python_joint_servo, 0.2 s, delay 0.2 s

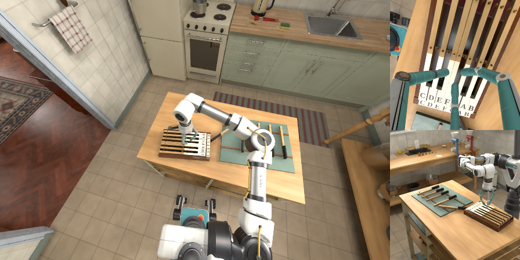R joints 109 11 -88 79 -80 97 -98, 537 91 107, -4 -2 -100, 97 -22 -3, 26, tips 0 -19 199, 16 9 199, -17 10 199. Torso joints 225. Base. Camera 186 5 908, 47 5 -88, 10 -99 0
arm.servo_j([1.909, 0.197, -1.539, 1.384, -1.390, 1.694, -1.717])
arm.gripper.move(0.026)
arm.move_thumb(0.000, -0.019, 0.199)
arm.move_index(0.016, 0.009, 0.199)
arm.move_middle(-0.017, 0.010, 0.199)
torso.move(0.225)
base.move(0.000, 0.000, 0.000)

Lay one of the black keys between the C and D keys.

arm.servo_j([1.929, 0.495, -1.566, 1.554, -1.383, 1.673, -1.285])
arm.gripper.move(0.027)
arm.move_thumb(0.000, -0.020, 0.199)
arm.move_index(0.017, 0.010, 0.199)
arm.move_middle(-0.017, 0.010, 0.200)
